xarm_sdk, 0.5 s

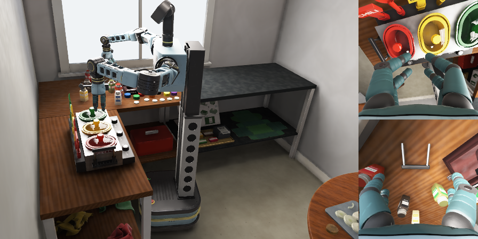R 436 -629 139, 0 3 -100, -90 44 1, 112, tips 18 -72 127, 19 72 128, -19 72 128, -19 -72 128. L 421 279 274, -1 1 -100, -1 -100 0, 26, tips 19 21 131, 19 -21 131, -19 -21 131, -19 21 131. Base. Camera 274 1705 1013, -16 -86 -49, -99 15 6
right.set_servo_cartesian([435.8, -629.4, 139.3, 179.4, 1.4, -115.9])
right.set_gripper_position(850)
right.move_thumb(18.4, -72.2, 127.4)
right.move_index(18.6, 72.2, 127.8)
right.move_middle(-18.6, 72.3, 127.8)
right.move_ring(-18.6, -72.1, 127.6)
left.set_servo_cartesian([420.8, 278.8, 273.6, -179.7, 0.4, -0.3])
left.set_gripper_position(198)
left.move_thumb(18.6, 20.9, 131.3)
left.move_index(18.6, -21.3, 131.4)
left.move_middle(-18.6, -21.1, 131.2)
left.move_ring(-18.6, 20.9, 130.7)
base.move(0.0, 0.0, 0.0)

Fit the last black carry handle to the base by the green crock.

right.set_servo_cartesian([431.6, -626.6, 143.0, 179.7, 1.3, -115.8])
right.move_index(18.6, 71.7, 127.4)
right.move_middle(-18.6, 71.7, 127.4)
right.move_ring(-18.6, -71.7, 128.0)
left.set_servo_cartesian([416.1, 281.5, 275.0, -179.9, 0.0, -0.3])
left.set_gripper_position(193)
left.move_index(18.6, -21.2, 131.5)
left.move_middle(-18.6, -21.5, 130.9)
left.move_ring(-18.6, 21.6, 130.7)
base.move(17.3, -8.1, -2.0)
